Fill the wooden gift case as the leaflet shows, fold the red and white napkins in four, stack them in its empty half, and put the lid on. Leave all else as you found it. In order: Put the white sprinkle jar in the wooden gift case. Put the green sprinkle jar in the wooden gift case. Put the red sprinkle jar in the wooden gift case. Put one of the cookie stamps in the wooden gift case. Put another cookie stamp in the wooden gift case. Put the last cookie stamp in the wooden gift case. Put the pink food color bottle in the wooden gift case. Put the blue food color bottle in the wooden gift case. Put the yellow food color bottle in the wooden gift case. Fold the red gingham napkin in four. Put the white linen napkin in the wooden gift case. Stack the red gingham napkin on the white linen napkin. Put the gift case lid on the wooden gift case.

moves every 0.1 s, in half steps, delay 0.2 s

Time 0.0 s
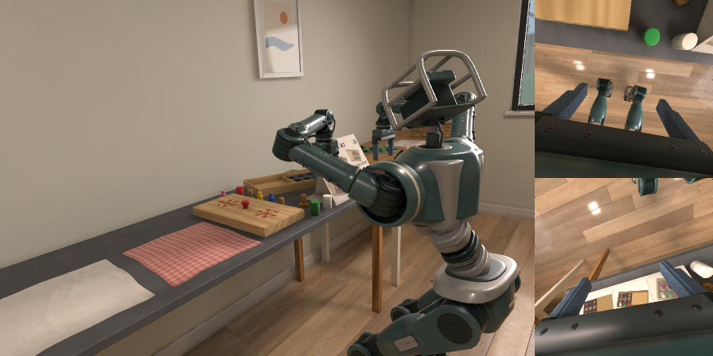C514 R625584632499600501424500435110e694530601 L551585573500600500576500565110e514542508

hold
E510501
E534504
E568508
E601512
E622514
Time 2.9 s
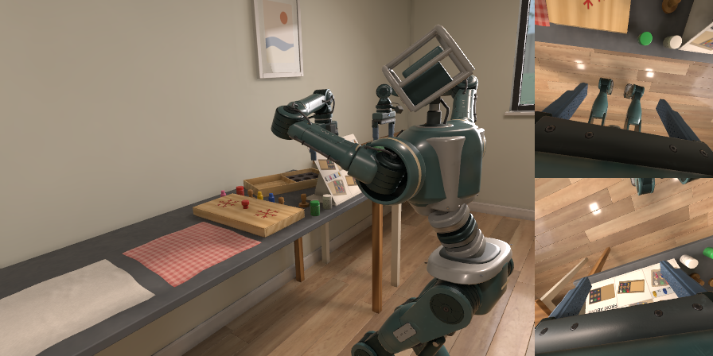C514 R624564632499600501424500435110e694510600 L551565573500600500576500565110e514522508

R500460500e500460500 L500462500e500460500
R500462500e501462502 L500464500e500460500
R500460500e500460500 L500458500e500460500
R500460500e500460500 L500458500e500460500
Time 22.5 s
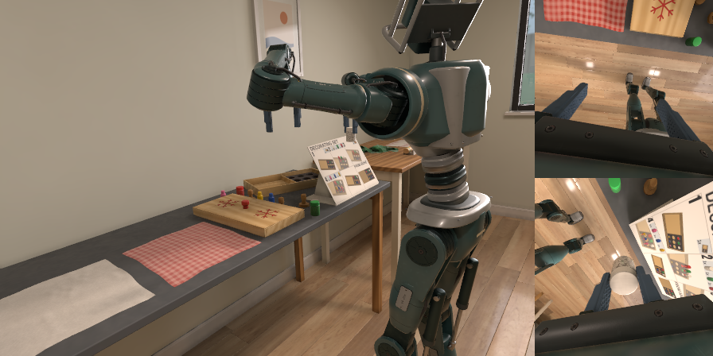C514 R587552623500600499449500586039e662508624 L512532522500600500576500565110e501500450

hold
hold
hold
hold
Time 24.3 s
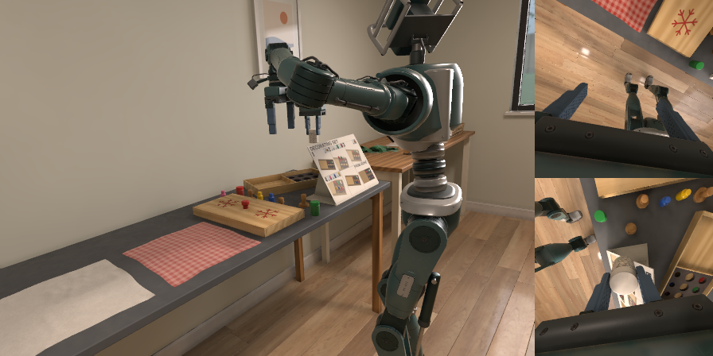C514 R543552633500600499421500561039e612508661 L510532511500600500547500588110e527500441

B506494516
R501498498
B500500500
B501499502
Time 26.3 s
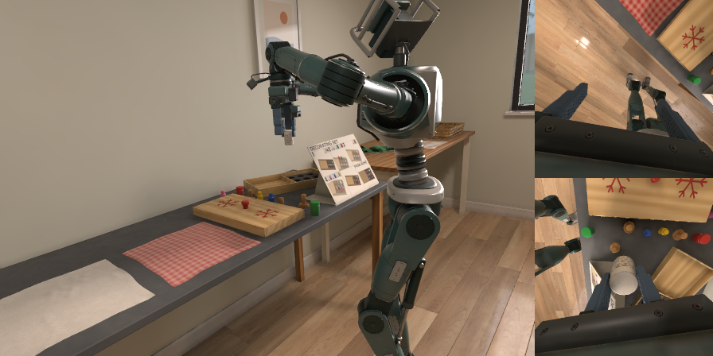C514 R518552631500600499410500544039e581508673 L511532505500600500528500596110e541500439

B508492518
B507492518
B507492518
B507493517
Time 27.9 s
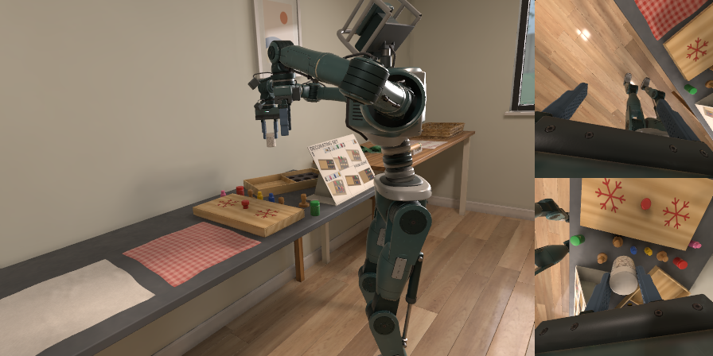C514 R500552626500600499404500529039e554508677 L512532501500600500513500599110e552500441

hold
hold
hold
hold
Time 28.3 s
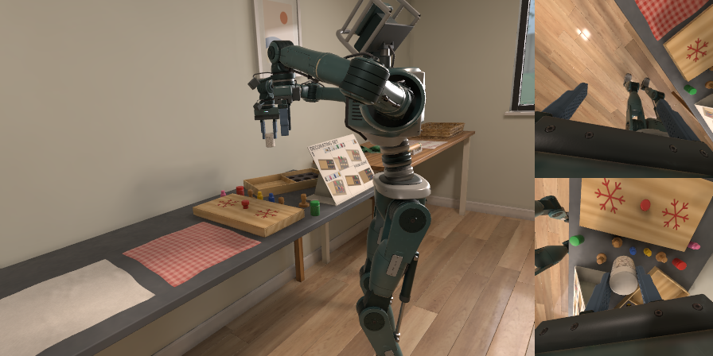C514 R500552626500600499404500529039e554508678 L512532501500600500512500599110e552500441

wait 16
R500500503 B500500501
R501500506500502500500 B499499504
R502500507 B498499506
R504500511500504500500 B497498508
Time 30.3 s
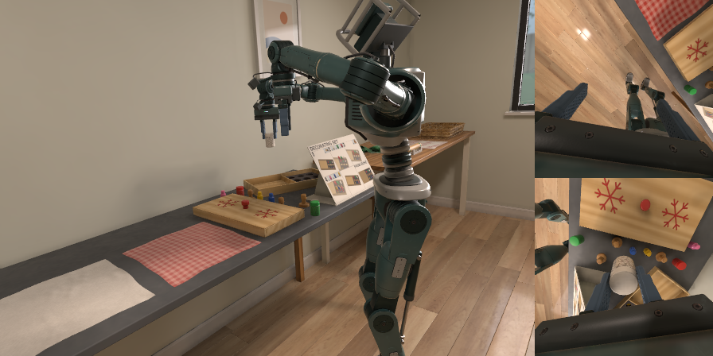C514 R500552626500600499404500529039e554508678 L512532500500600500512500599110e553500441

R504498514500504500500 B497498510
R505498515500506500500 B497498513
R505500518500506500500 B496497515
R504500520500506500500 B495497516
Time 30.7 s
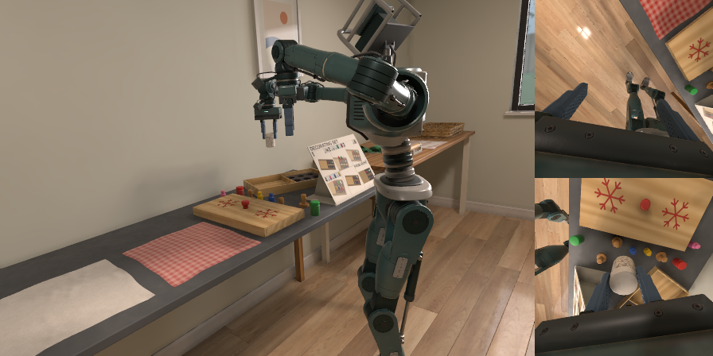C514 R500552626500600499404500529039e553508678 L516532498500600500509500600110e558500440

R507500522500506500500 B495496518
R508498524500508500500 B495496520
R506500525500508500500 B495496521
R506500528500510500500 B494496522
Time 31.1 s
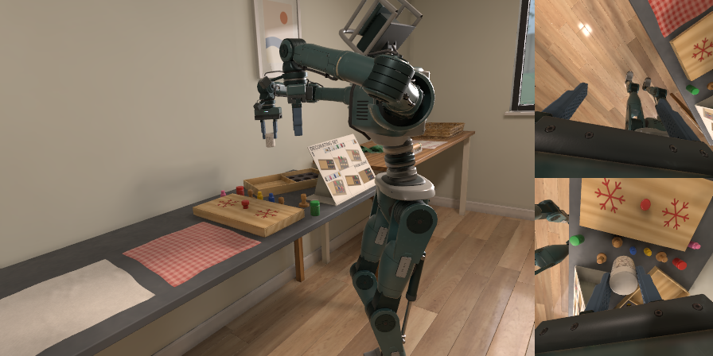C514 R500552626500600499404500529039e552509679 L521532495500600500504500600110e567500438

R508500528500510500500 B494496523
R509498530500510500500 B493495523
R509498530500510500500 B493495524
R508500530500510500500 B493495524
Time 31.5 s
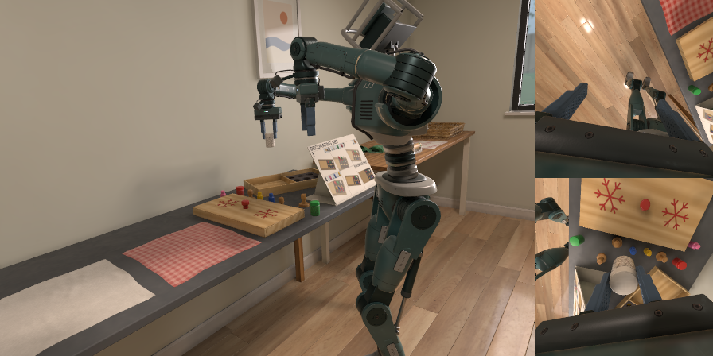C514 R500552626500600499404500530039e551509680 L529532490500600500497500600110e578500437

R509500529500510500500 B494495525
R508500529502510499500 B493495525
R508500529502508499500 B493496524
R507500530500508500500 B493496523
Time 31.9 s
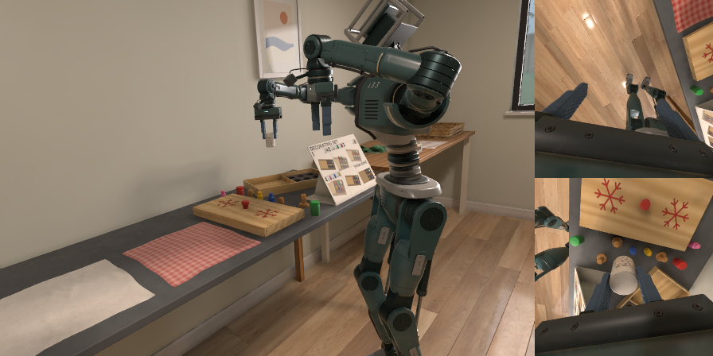C514 R500552626500600499404501530039e550510681 L538532486500600500489500599110e590500437

R507498527500508500500 B494496522
R506500525500508500500 B495495521
R507500524500508500500 B495496520
R505500523500508500500 B495496519
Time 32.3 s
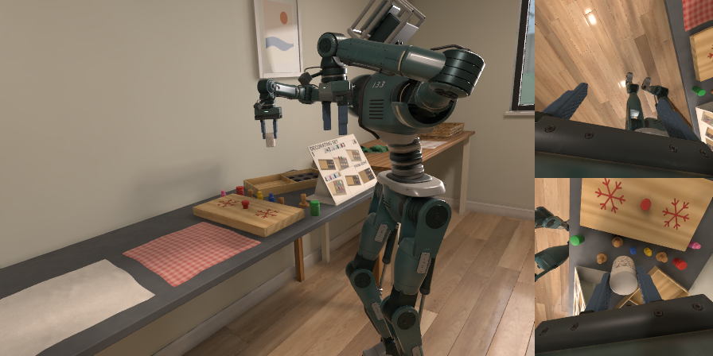C514 R500552626500600499404500529039e549510682 L545532483500600500483500599110e601500437

R507500522500508500500 B495497517
R506500517500506500500 B496497515
R503500517500506500500 B496498513
R501500513 B497498512
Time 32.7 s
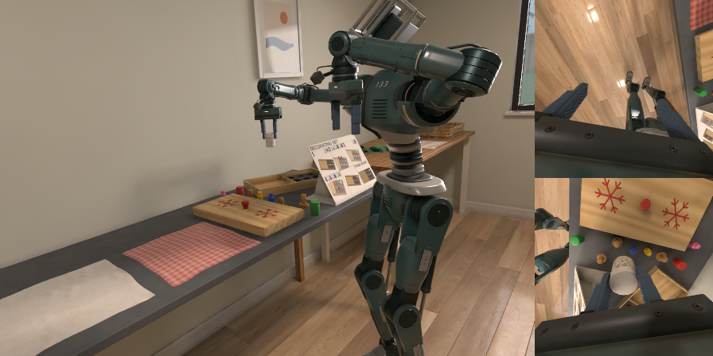C514 R500552626500600499404500529039e548511683 L552532481500600500478500598110e610500438

R504500511500504500500 B497498510
R503498510 B498498507
R501500506500502500500 B499499504
B500500502
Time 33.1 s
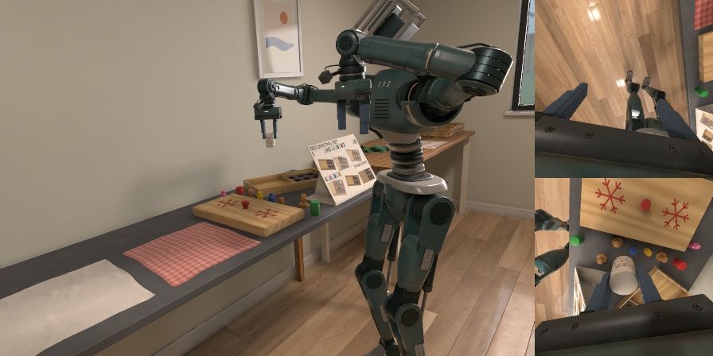C514 R500552626500600499404500529039e547511683 L555532480500600500475500597110e615500439

B500500502
R501498502 B499499503
R503498505500502500500 B499498505
R506500511500504500500 B499498507
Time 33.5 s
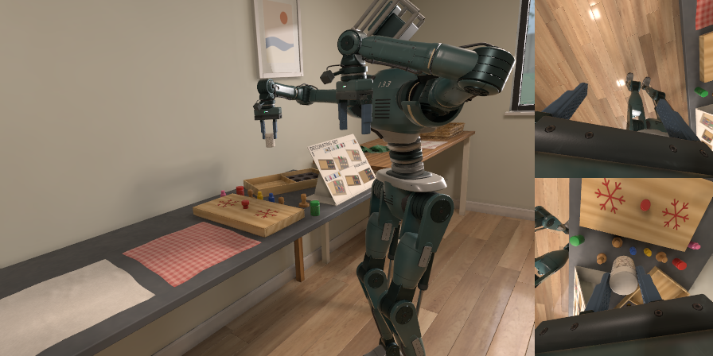C514 R500552626500600499404500529039e547511683 L556532480500600500475500597110e616500439

R508500511500504500500 B500497509
R509500513500504500500 B499497512
R510500515500506500500 B499496514
R512500519500506500500 B499496515
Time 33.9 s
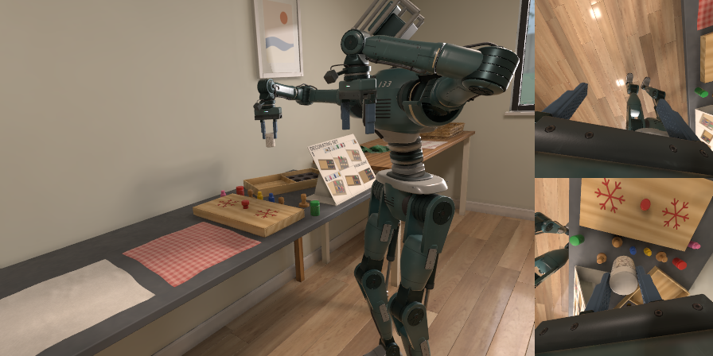C514 R500552626500600499404500529039e546511684 L558532479500600500472500596110e619500440

R514498520500506500500 B499495516
R511500519500506500500 B499495517
R512500521500508500500 B499495517
R513498520500508500500 B499496517
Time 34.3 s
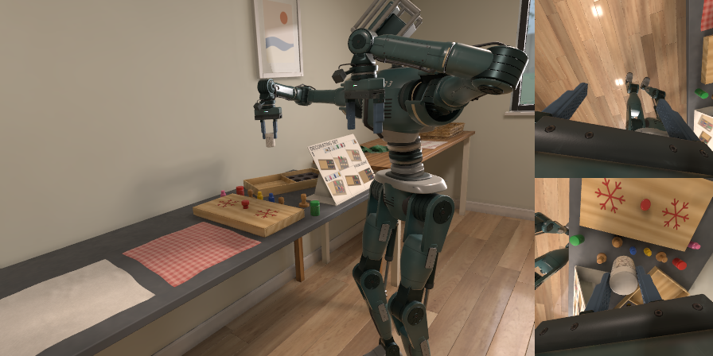C514 R500552626500600499404500529039e544512685 L563532478500600500467500594110e625500442

R513498520500506500500 B499496517
R512500519500506500500 B499496516
R511500517500506500500 B498495516
R510500515500506500500 B498496514
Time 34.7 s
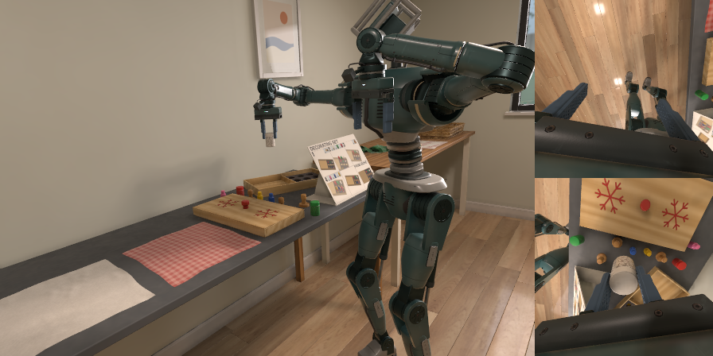C514 R500552626500600499404500529039e543512687 L568532477500600500463500593110e632500444

R509500514500506500500 B499496512
R509500512 B500497510
R505500509502502499500 B500498508
R503500508 B500499506
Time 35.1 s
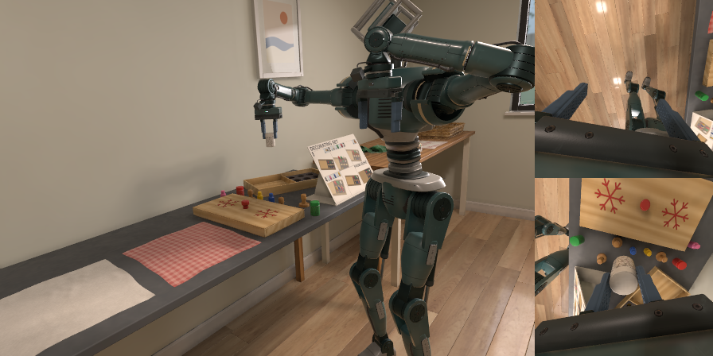C514 R500552626500600499404500529039e541513688 L571532477500600500460500591110e637500446

R503498503500502500500
hold
hold
hold
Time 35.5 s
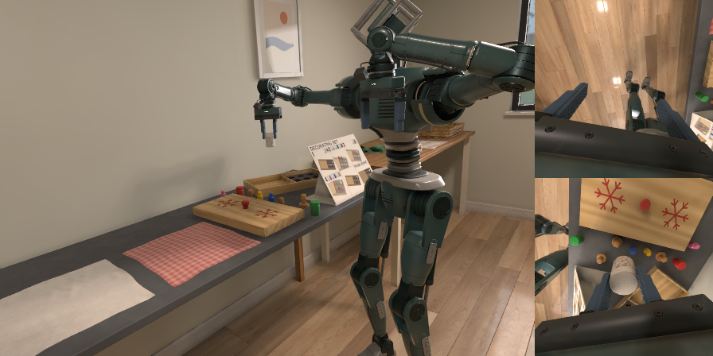C514 R500552626500600500404500529039e541513687 L572532476500600500459500591110e638500446

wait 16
R502508525500506500500
R503518554500514500500
R504526581500522500500
R505530595500524500500
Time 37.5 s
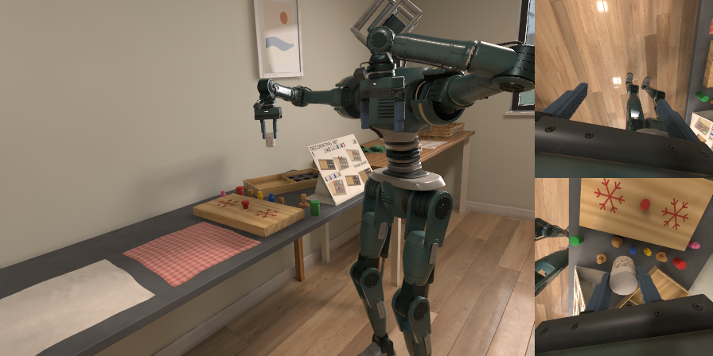C514 R500553629500600500405500532039e545513690 L572532476500600500459500591110e638500446

R506532599500526500500
R507532601502526499500
R509532601502526499500
R514532599502526499500
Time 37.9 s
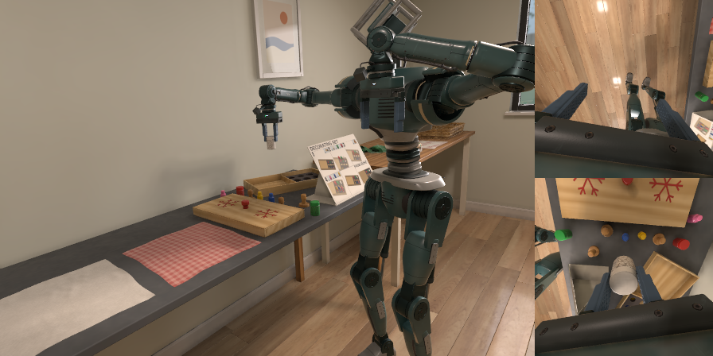C514 R502560652500600499414500551039e560515698 L572532476500600500459500591110e638500446

R521532599500526500500e571504523
R527532599500524500500e572506518
R530530595501522502500e566504514
R536530595502520499500e567500511
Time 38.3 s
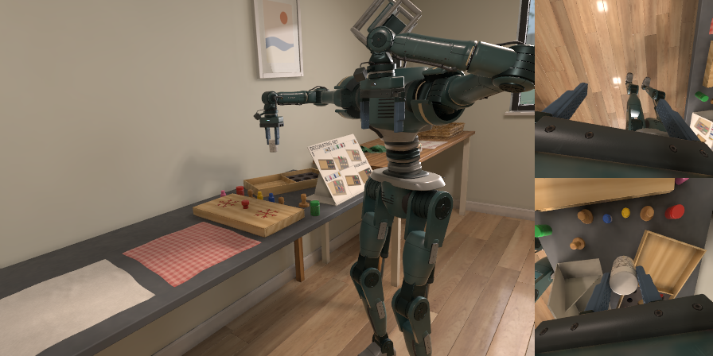C514 R505566670500600499423501564039e574516703 L572532476500600500459500591110e638500446

R542528593502516499500e564500508
R546528592500514500500e565500506
R550526591500514500500e562500502
R553526588502514499500e557500500
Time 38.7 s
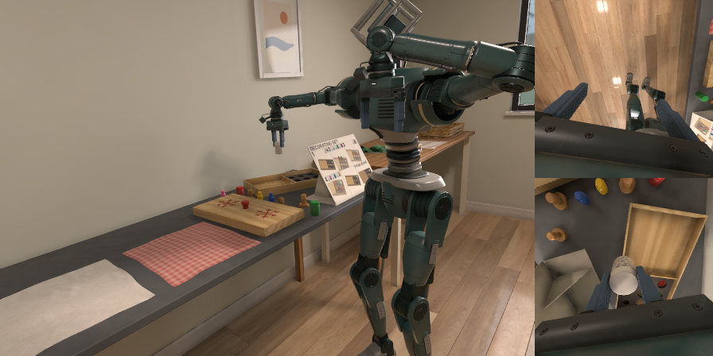C514 R513573690500600500433500574039e588516704 L572532477500600500459500591110e638500446

R554526585502514499500e554502499
R556526585500514500500e549502496
R558524584500512500500e544504494 Le500498500
R558526584502512499500e542506492
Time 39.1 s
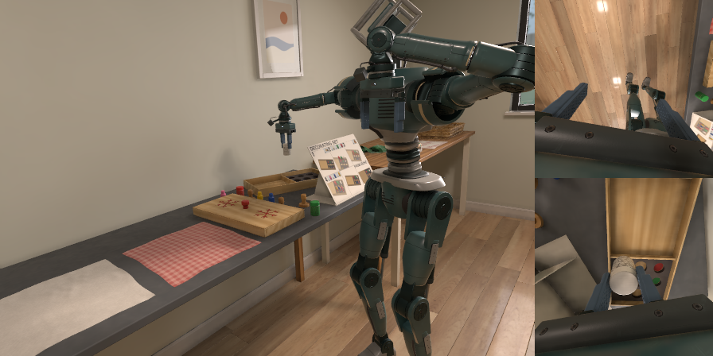C514 R525579711500600500442500581039e599516704 L572532476500600500459500591110e638500446

R558526584502512499500e532508494
R558526584500514500500
R557524582500514500500
R557524582502512499500
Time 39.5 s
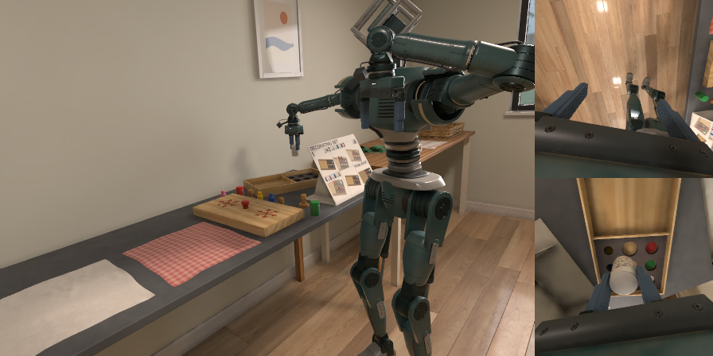C514 R536584726500600500448500586039e607517702 L572532477500600500459500591110e638500446

R554522579502510499500e508514497
R550522572500510500500
R539516559500510500500
R529512543502508499500
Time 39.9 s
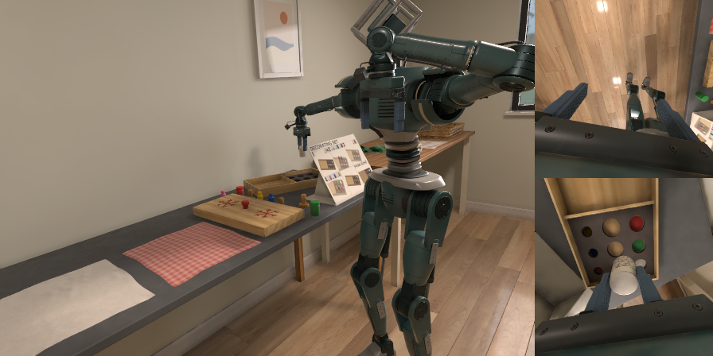C514 R548589743500600500456501590039e608520702 L572532476500600500459500591110e638500446

R516506522
hold
hold
hold
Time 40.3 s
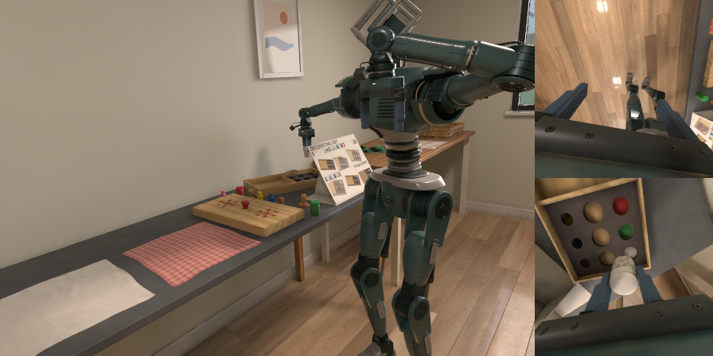C514 R553592751500600500460500592039e608520702 L572532476500600500459500591110e638500446

R501514508
R503532514
R504548518
R504556520e479532501
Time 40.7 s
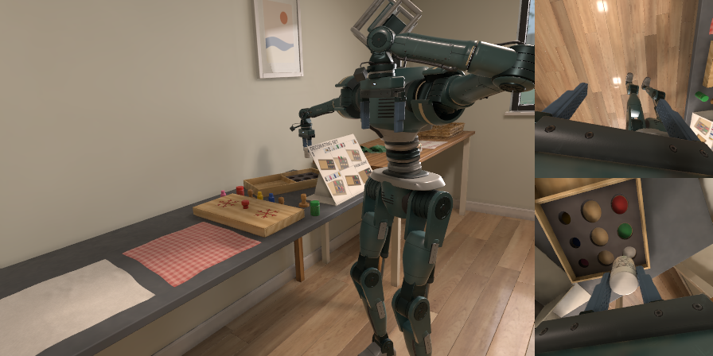C514 R553596752500600500460500592039e606522702 L572532477500600500459500591110e638500446

R503558516e480538498
R501554510
R501544504
R500534500
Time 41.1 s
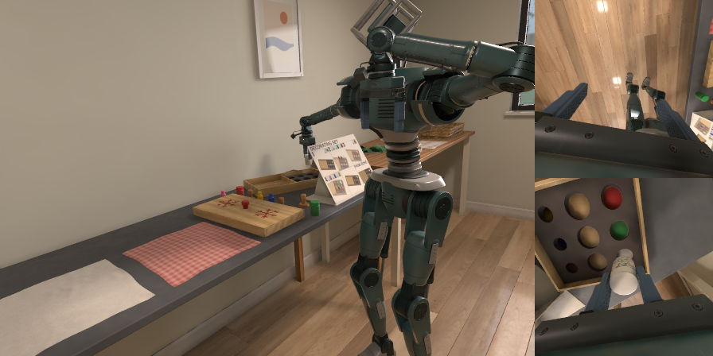C514 R554608755500600500460500592039e602529702 L572532477500600500459500591110e638500446

R500518500
hold
hold
hold
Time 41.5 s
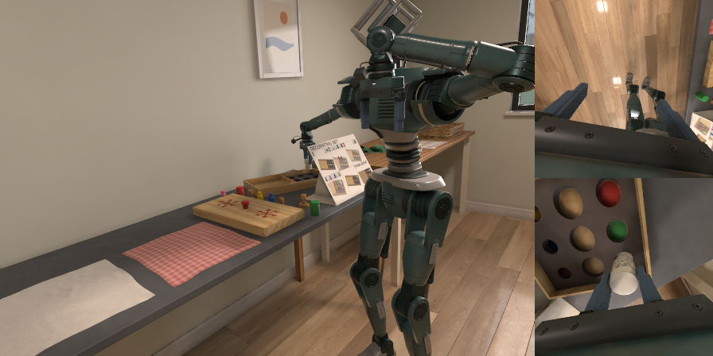C514 R554612755500600500460500592039e600531702 L572532477500600500459500591110e638500446

R500506500
R500514500
R501522502501500502500
R503524501
R504520501
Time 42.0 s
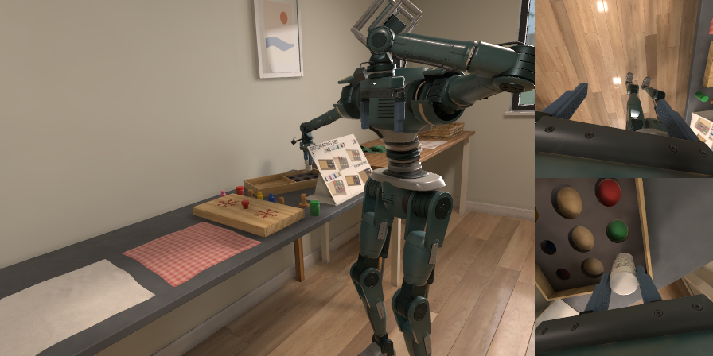C514 R554614755500600500460500592039e599532702 L572532477500600500459500591110e638500446

R503514501
hold
hold
R502500499
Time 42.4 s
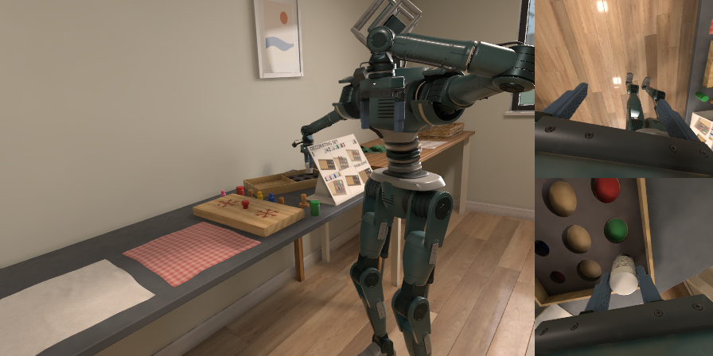C514 R555618756499600500460500592039e598534702 L572532477500600500459500591110e638500446

hold
hold
R500504500
R500508500
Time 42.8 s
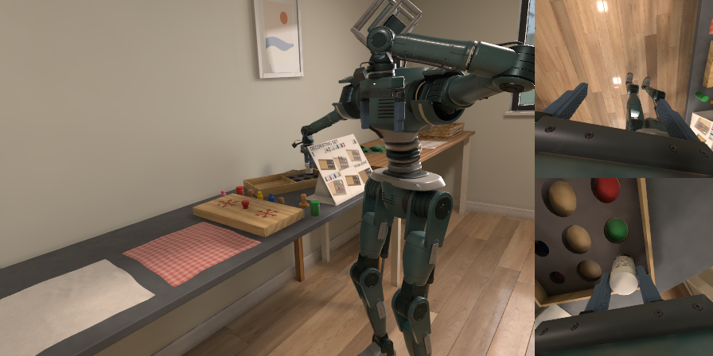C514 R555618756499600500460500592039e599534701 L572532477500600500459500591110e638500446

R500512500
R502512499
R500510500
R500508500
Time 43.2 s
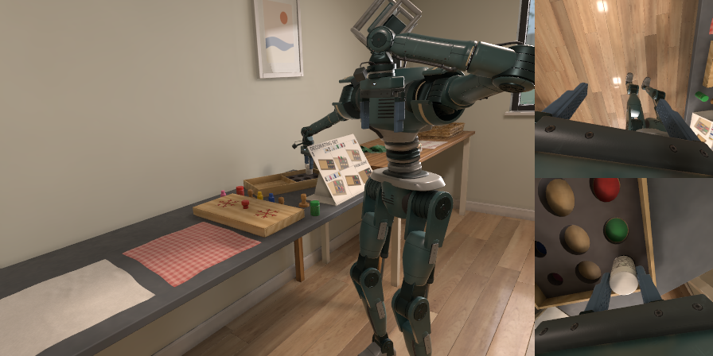C514 R555620756499600500460500592039e598535701 L572532477500600500459500591110e638500446

hold
hold
R500500500
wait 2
R500502500
R500506500
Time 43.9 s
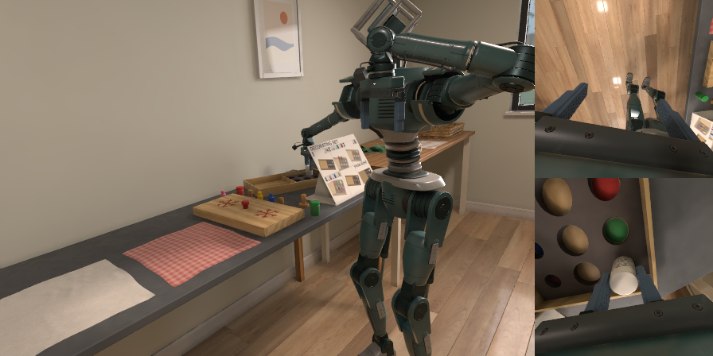C514 R555621756500600500460500592039e597536701 L572532477500600500459500591110e638500446

R500508500
R500508500
R500508500
R500506500
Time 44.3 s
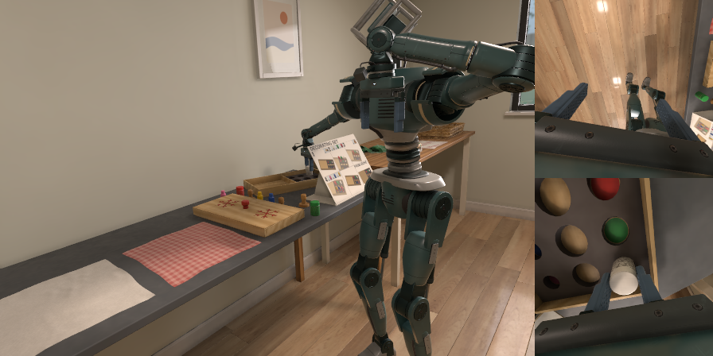C514 R555623755499600500460500592039e597537701 L572532477500600500459500591110e638500446

hold
hold
hold
R500500500500500500511
hold
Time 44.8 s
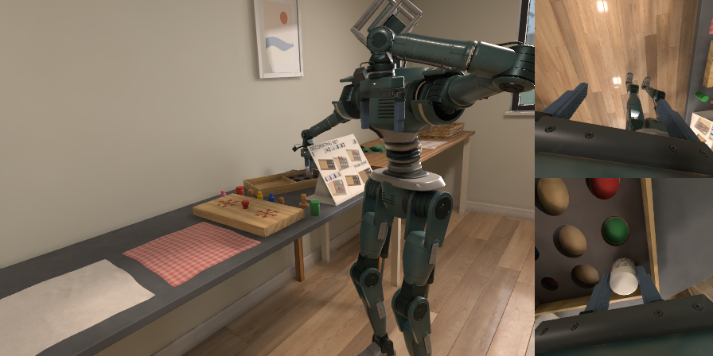C514 R555624755499600500460500592039e596538701 L572532477500600500459500591110e638500446

hold
hold
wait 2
R500474500
R499446498
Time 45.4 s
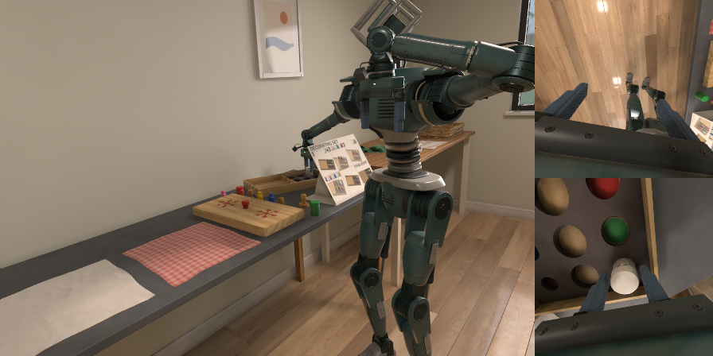C514 R555624755500600500460500592050e596538701 L572532477500600500459500591110e638500446

R494422489e534456506
R485410475e537452504
R473416456e533452504
R461430439e524458502
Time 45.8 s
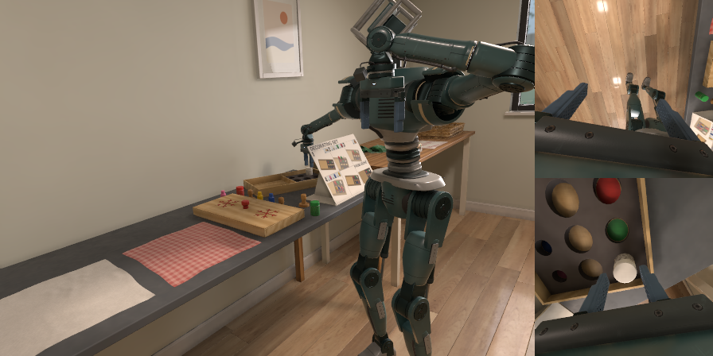C514 R554611754499600500460499592050e603529702 L572532477500600500459500591110e638500446

R449454424e515472499
R445474417498500501503e503484501
R441486412e492492503
R438494411498500501503
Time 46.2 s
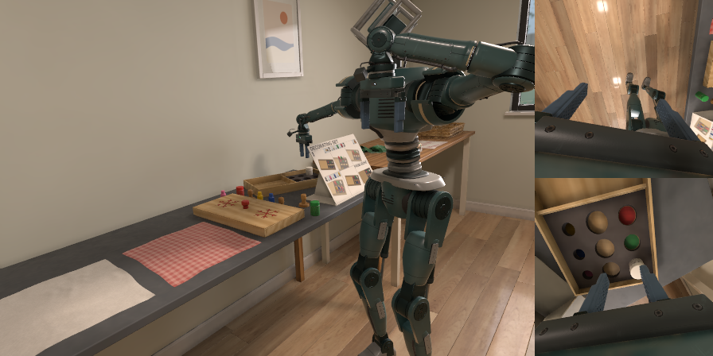C514 R545598741500600501460499592050e606522702 L572531476500600500459500591110e638499446

R438496411
R441498412e468496506
R442496414e464498506
R442494414e460500505
